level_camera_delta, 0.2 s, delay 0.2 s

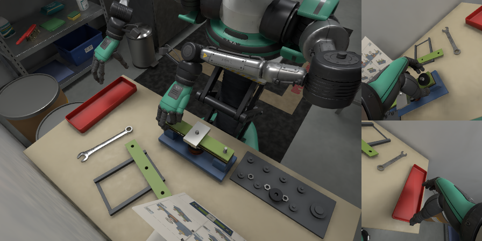R -276 586 669, 1 100 -1, -74 1 -67, 96, tips 15 -12 123, 21 106 124, 4 106 125, -13 107 122, -28 104 102. L -47 585 446, 1 100 0, 61 -1 79, 52, tips 15 -13 125, 24 -80 125, 6 -81 126, -10 -40 66, -22 -39 60. Base. Camera 1542, -2 80 60, 100 3 0

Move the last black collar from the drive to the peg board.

R500500500 L500500500500500500487t500493500i500507500m500509500r500500500l500500500 B500500500
